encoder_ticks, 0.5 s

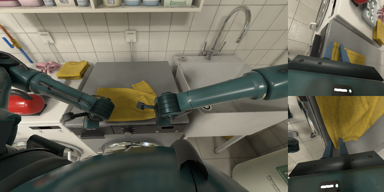R joints 98 7 -116 112 -120 63 5, 395 47 28, 39 15 -91, 85 33 42, 20. L joints 89 59 -125 138 52 -113 25, 279 365 32, 8 72 -69, 85 31 43, 20. Torso joints 390. Base. Head 18 47. Camera 105 24 468, 65 21 -74, 31 -95 0
3163,2131,725,3328,683,2767,2109,20,3060,2721,620,3623,2642,766,2334,20,390,0,0,2048,2250,2586

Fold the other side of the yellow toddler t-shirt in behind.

3184,2141,741,3364,698,2786,2121,20,3057,2693,645,3640,2681,738,2369,20,390,0,0,2048,2250,2586
